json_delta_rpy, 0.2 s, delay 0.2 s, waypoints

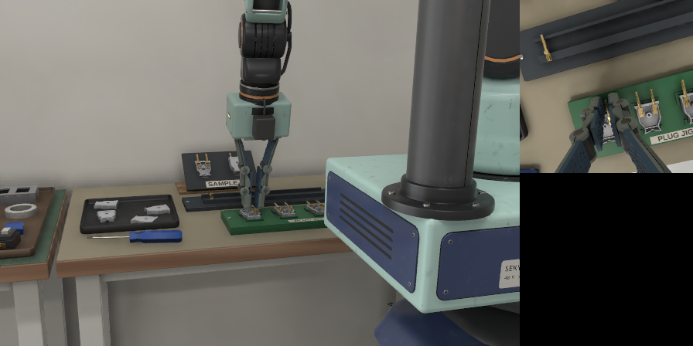R 446 161 890, 20 0 -98, -1 -100 0, 9. Base. Camera -486 393 1179, 94 -24 -25, -25 -97 1

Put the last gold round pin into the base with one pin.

{"arm": {"position": {"x": 0.0, "y": 0.0, "z": 4.0}, "rotation": {"roll": 0.1, "pitch": 0.1, "yaw": -0.2}}, "base": {"forward": 0.1, "left": 0.2, "turn_left": 0.0}}
